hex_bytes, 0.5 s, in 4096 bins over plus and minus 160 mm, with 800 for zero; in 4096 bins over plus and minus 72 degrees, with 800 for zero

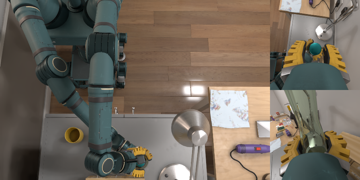R 51 994 -62, 79 8 -60, -60 0 -80, 48. L 27 872 -45, 64 77 -3, -6 0 -100, 46. Camera 1168, 1 97 25, 100 -1 0

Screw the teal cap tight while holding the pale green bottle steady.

8008008018008008008FA8028048017FA7FE7FAF88
